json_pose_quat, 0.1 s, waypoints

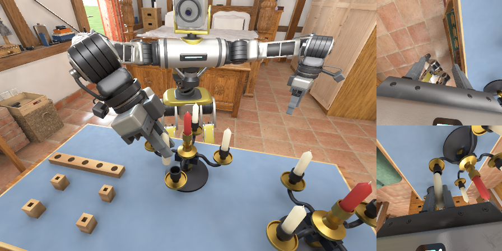R 606 -128 226, 10 49 -87, -98 20 0, 18. L 371 340 166, 0 0 -100, 66 -75 0, 67. Base. Camera 889 -120 488, -80 10 -59, 12 99 1
{"right": {"position": [0.606, -0.128, 0.226], "rotation": [0.200, -0.612, 0.747, 0.164], "gripper": 0.018}, "left": {"position": [0.371, 0.340, 0.166], "rotation": [0.001, -0.937, -0.350, 0.001], "gripper": 0.067}, "base": [0.000, 0.000, 0.000]}

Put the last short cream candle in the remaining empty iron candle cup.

{"right": {"position": [0.610, -0.112, 0.216], "rotation": [0.199, -0.613, 0.747, 0.164], "gripper": 0.000}, "left": {"position": [0.371, 0.341, 0.166], "rotation": [0.001, -0.938, -0.348, 0.003]}}
